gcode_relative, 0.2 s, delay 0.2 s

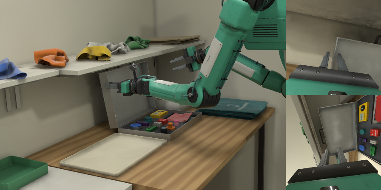R 546 -191 310, 95 3 -32, -32 0 -95, 26. L 782 15 236, 100 4 -3, 4 -100 0, 27. Base. Camera -279 1518 585, 50 -84 -21, -87 -50 -4

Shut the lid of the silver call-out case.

T2 G91 G1 X6.7 Y-0.1 Z0.1 A0.0 B0.0 C0.0 S23.7
